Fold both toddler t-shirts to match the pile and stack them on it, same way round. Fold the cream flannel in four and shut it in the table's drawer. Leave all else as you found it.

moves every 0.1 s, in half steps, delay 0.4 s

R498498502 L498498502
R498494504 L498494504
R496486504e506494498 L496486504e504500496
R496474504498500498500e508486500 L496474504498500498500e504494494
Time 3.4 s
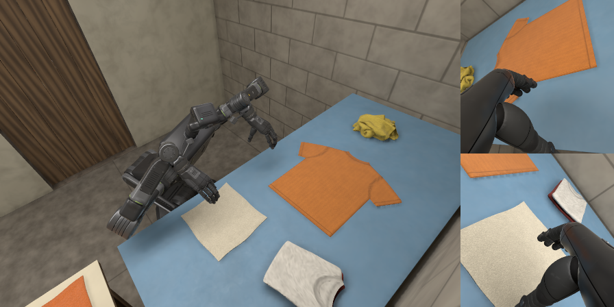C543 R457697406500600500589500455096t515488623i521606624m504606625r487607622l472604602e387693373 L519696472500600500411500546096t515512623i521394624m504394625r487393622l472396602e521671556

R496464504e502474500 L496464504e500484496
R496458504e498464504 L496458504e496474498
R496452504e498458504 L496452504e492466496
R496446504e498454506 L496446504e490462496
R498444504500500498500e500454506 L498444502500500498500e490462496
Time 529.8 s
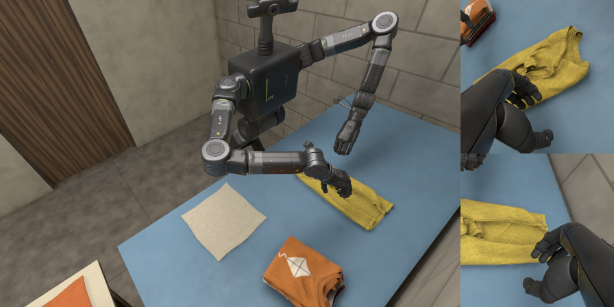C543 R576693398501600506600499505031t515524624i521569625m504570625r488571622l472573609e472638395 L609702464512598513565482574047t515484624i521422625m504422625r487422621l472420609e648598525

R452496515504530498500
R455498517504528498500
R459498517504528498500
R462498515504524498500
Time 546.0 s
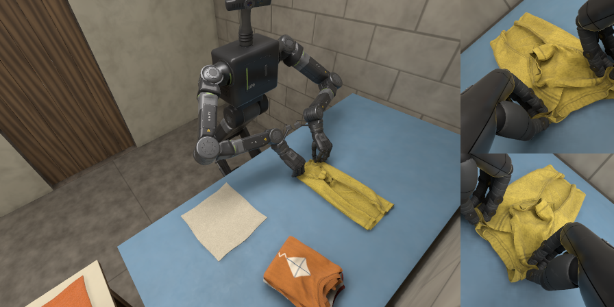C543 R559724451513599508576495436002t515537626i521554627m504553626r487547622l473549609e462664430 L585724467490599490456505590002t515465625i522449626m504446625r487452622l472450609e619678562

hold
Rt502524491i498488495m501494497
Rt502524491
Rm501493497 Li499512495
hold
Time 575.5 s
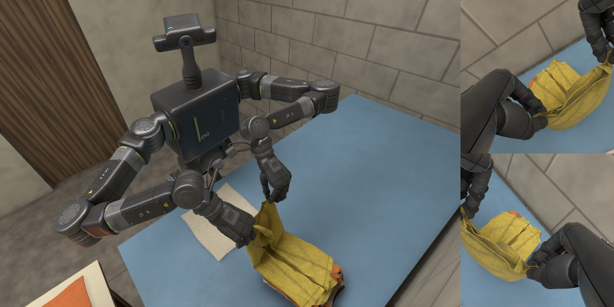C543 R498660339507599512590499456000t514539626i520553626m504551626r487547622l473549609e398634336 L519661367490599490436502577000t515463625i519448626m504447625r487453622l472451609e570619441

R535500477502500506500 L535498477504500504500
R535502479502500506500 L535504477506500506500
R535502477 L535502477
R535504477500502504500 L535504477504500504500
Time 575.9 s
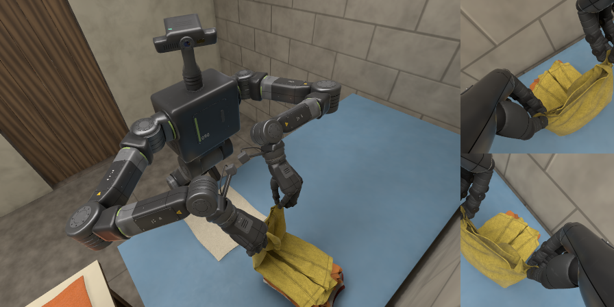C543 R505660334503599514590504456000t514539626i520553626m504551626r487547622l473549609e407633334 L526661362488599493436497577000t515463625i519448626m504447625r487453622l472451609e571619442

R535508477500502506500 L535508477504500504500
R535512479502500506500 L535512477504500504500
R535516477502500506500 L535516477504500504500
R535520477502500504500 L535520477
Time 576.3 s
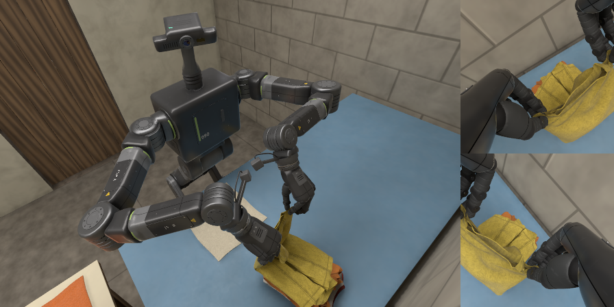C543 R513661328499599516590508456000t514539626i520553626m504551626r487547622l473549609e415633333 L534662356484599497436492577000t515463625i519448626m504447625r487453622l472451609e571621442

R535522479502500504500 L535522477502500504500
R533524479502500504500 L535524479504500504500
R533524479500500506500 L533522479504498504500e492508488
R531524479500500506500 L531524479504498502500e490506486
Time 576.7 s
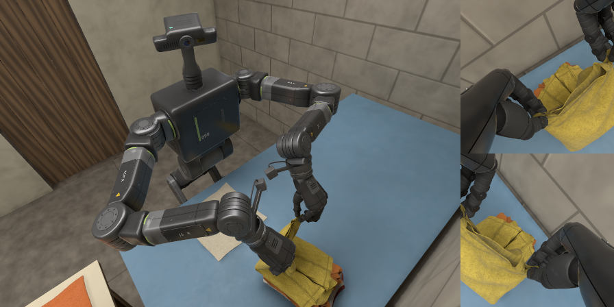C543 R519664324495598518589512456000t514539626i520553626m504551626r487547622l473549609e424633333 L540665351482598500437488577000t515463625i519448626m504447625r487453622l472451609e570624440

R531522481500500504500 L531524479502500502500
R529522481500500502500 L529524481502500502500
R529522481500500502500 L529522481502500502500
R529524481500500504500 L529522483502500502500
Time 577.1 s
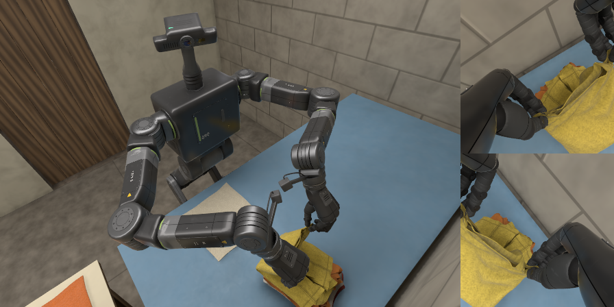C543 R526670318491598520589517457000t514539626i520553626m504551626r487547622l473549609e433635334 L547671346479598503437484576000t515463625i519448626m504447625r487453622l472451609e569626438

R527524483 L527524483502500502500
R526524485500500502500 L525524483502500502500
R524524485500500502500 L525524483
R524524485502500502500 L524524485500500502500
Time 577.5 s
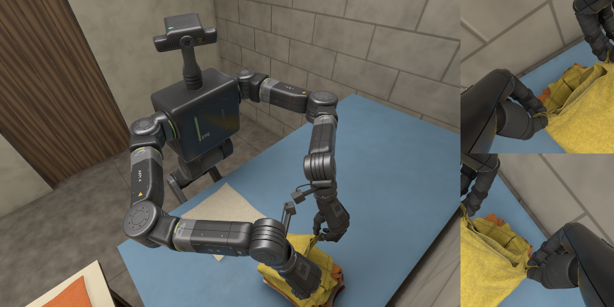C543 R531674315490597521588519457000t514539626i520553626m504551626r487547622l473549609e441636336 L553675342478597505437482576000t515463625i519448626m504447625r487453622l472451609e567628435

R524524485 L524524487
R524522487500500502500 L524522487502500502500
R522522487 L522522487
R518520489 L518522489
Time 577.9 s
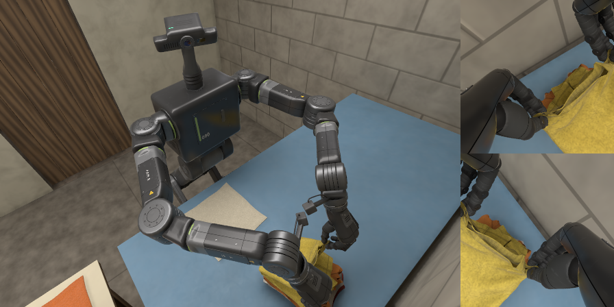C543 R536680311487597521588521457000t514539626i520553626m504551626r487547622l473549609e449637339 L558680338476597507438479575000t515463625i519448626m504447625r487453622l472451609e564631432

R516520490 L516522492
R516520492 L516520492
R514520492 L514518492
R512518494 L514518494
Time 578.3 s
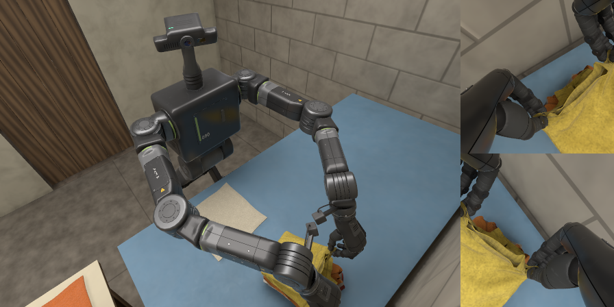C543 R541685308486596522588522458000t514539626i520553626m504551626r487547622l473549609e457637342 L562686335475596508438478575000t515463625i519448626m504447625r487453622l472451609e561634429

R512516494 L512518494
R510514496 L510516496
R510512496 L510512496
R504510500e580472562 L508510498
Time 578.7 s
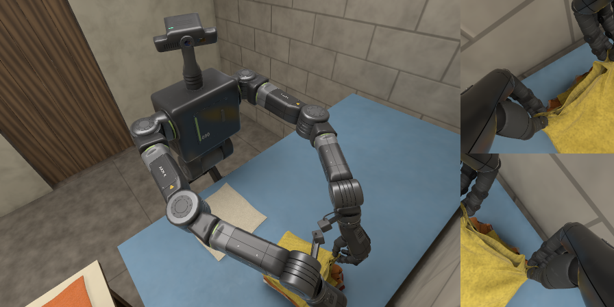C543 R544689305486596522588522458000t514539626i520553626m504551626r487547622l473549609e464638346 L565690333475597508438478575000t515463625i519448626m504447625r487453622l472451609e558636427

R500506506e564476552
R496498506498502502500e529488525 L502500504
hold
hold
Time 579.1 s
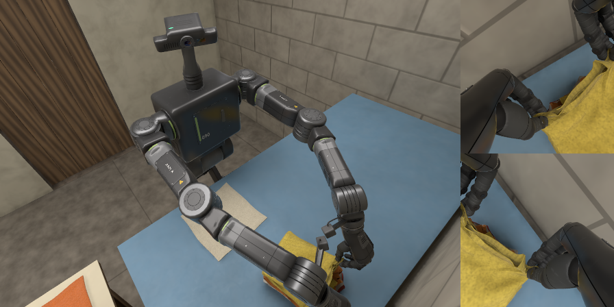C543 R547693303487596523588522458000t514539626i520553626m504551626r487547622l473549609e475635355 L567693331475597508438478575000t515463625i519448626m504447625r487453622l472451609e555637425

hold
hold
hold
hold
